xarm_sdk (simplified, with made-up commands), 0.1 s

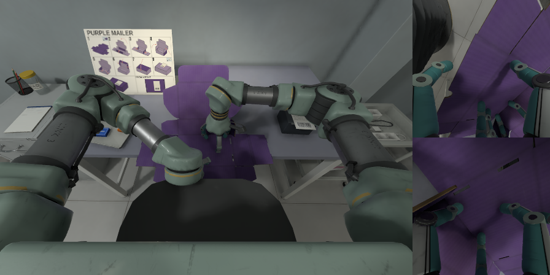R 472 -43 767, 0 1 -100, -56 83 1, 75, tips 0 -46 146, 39 24 146, -40 23 146. L 334 54 762, 35 2 -94, 45 88 19, 114, tips 0 65 146, 56 -33 146, -56 -32 146. Base. Head 0 53. Camera 98 -1 1287, 60 0 -80, 0 -100 0
right.set_servo_cartesian([472.3, -43.1, 767.3, 179.5, 0.2, -145.7])
right.set_gripper_position(450)
right.move_thumb(0.0, -45.5, 146.3)
right.move_index(39.0, 23.7, 146.2)
right.move_middle(-39.5, 23.1, 146.5)
left.set_servo_cartesian([334.4, 53.8, 761.8, 168.8, 17.4, 149.6])
left.set_gripper_position(681)
left.move_thumb(0.0, 65.4, 146.3)
left.move_index(55.6, -32.6, 146.1)
left.move_middle(-56.4, -32.2, 146.5)
base.move(0.0, 0.0, 0.0)
head.move(0.0, 53.0)

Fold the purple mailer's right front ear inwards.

right.set_servo_cartesian([469.8, -44.0, 756.9, 180.2, 0.1, -146.1])
right.set_gripper_position(476)
right.move_index(43.9, 34.4, 148.3)
right.move_middle(-36.7, 20.6, 147.3)
left.set_servo_cartesian([354.3, 55.9, 777.7, 169.0, 17.1, 149.7])
left.set_gripper_position(686)
left.move_thumb(0.0, 65.3, 146.3)
left.move_index(55.8, -32.9, 146.1)
left.move_middle(-56.7, -32.3, 146.4)
base.move(0.2, 0.0, 0.0)
